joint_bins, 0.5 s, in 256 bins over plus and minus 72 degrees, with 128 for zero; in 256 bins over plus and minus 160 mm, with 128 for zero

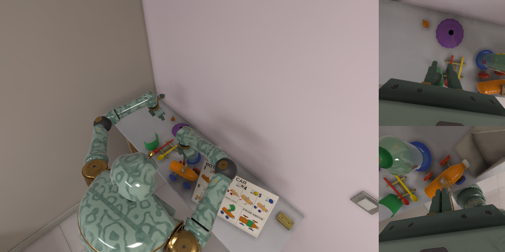R joints 112 1 -107 83 134 -91 -51, 459 48 200, -1 -1 -100, -41 -91 1, 3. L joints 88 52 -72 81 110 -101 -137, 603 351 222, 27 -7 -96, -26 -96 0, 24. Torso joints 321. Base. Camera -45 -337 1230, 53 37 -76, 58 -82 0

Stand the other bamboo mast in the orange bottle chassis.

127 128 127 128 126 130 127 0 127 128 128 128 128 129 128 56 130 128 128 128
